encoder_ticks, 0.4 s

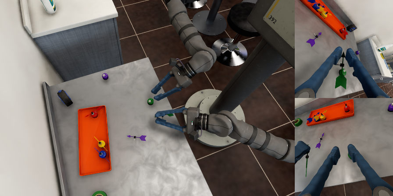R joints 66 27 -92 112 45 -105 -44, 604 -59 96, 81 -3 -59, -16 -98 -16, 22. L joints 35 36 -53 103 32 -30 -100, 651 49 115, 74 -60 -30, -27 -68 68, 10. Camera 828 273 884, -21 -38 -90, -89 45 1
2802,2354,1002,3319,2556,858,1550,22,2447,2460,1445,3221,2409,1704,905,10

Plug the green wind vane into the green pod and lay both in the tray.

2848,2463,1001,3455,2475,1084,1469,22,2324,2294,1609,3267,2294,1539,1096,8
